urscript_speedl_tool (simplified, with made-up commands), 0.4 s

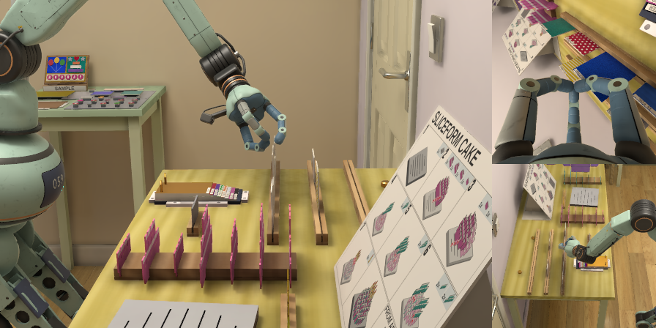R 40 333 1338, 40 51 -76, 49 58 65, 8, tips 0 -9 133, 8 4 132, -15 8 146. Base. Camera 463, -1 27 96, 100 2 0

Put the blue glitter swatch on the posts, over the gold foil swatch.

speedl(in_tool([0.001, 0.003, 0.002, -0.02, -0.02, 0.02]), a=5)
rq_move(242)
set_thumb([0.000, 0.000, 0.000])
set_index([0.000, 0.000, 0.000])
set_middle([0.000, 0.000, 0.000])
set_base([0.000, 0.000, 0.000])
